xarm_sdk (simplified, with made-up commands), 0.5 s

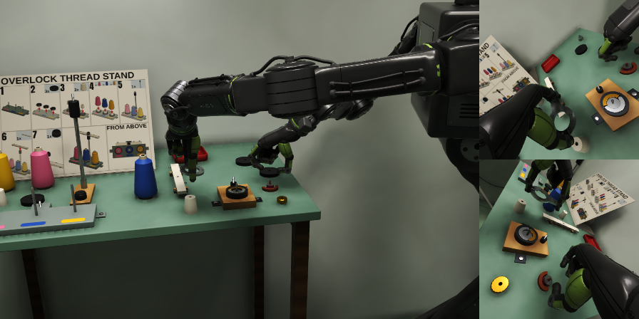R 435 -92 843, 9 -1 -100, 99 -11 9, 19, tips 17 23 106, 17 71 108, 6 43 74, -10 40 66, -22 39 59. L 608 29 890, -2 -1 -100, -30 95 0, 75, tips 15 -5 125, 24 -100 126, 6 -92 126, -10 -43 56, -22 -42 51. Base. Camera 285 1137 1332, 17 -92 -34, -98 -18 -1
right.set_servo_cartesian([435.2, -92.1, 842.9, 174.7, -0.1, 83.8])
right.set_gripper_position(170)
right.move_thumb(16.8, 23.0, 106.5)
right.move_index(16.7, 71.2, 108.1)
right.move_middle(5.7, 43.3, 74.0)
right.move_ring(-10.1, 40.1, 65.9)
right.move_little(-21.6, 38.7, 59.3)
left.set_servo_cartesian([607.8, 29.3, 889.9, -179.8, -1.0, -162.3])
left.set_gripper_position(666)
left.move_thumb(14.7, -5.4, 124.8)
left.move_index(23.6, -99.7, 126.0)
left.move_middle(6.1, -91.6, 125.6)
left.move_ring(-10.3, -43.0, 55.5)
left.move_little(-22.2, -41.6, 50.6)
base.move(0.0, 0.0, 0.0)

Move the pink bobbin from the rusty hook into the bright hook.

right.set_servo_cartesian([435.4, -91.7, 825.6, 174.9, 0.1, 83.8])
right.set_gripper_position(169)
right.move_thumb(16.7, 22.8, 106.5)
right.move_index(16.6, 71.2, 108.0)
right.move_middle(6.2, 43.6, 73.3)
right.move_ring(-10.2, 40.2, 65.3)
right.move_little(-21.3, 38.6, 59.3)
left.set_servo_cartesian([608.0, 29.3, 890.4, -179.7, -1.0, -162.3])
left.set_gripper_position(535)
left.move_thumb(14.7, -18.5, 124.8)
left.move_index(21.2, -95.5, 127.1)
left.move_middle(7.2, -84.2, 124.6)
left.move_ring(-10.4, -43.3, 55.1)
left.move_little(-21.7, -41.7, 51.0)
